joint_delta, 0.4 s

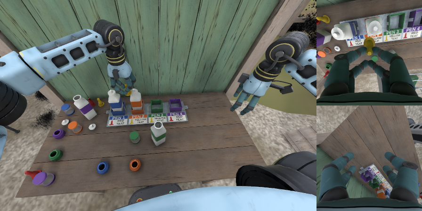R joints -33 78 48 123 -90 107 69, 345 -411 239, 0 0 -100, -73 68 0, 67, tips 19 -42 131, 19 42 131, -19 42 131, -19 -42 131. L joints 98 13 -91 70 -83 93 -51, 532 31 242, -1 0 -100, -31 -95 0, 8, tips 19 12 130, 19 -12 130, -19 -8 131, -19 4 131. Torso joints 701. Base. Camera 127 -20 614, 60 -14 -79, -24 -97 0

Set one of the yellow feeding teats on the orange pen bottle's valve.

R501501500501501500502501t500499500i500500500m500500500r500500500 L501390499321497504518492t500496498i500508497m500510495r500490495 B500500500
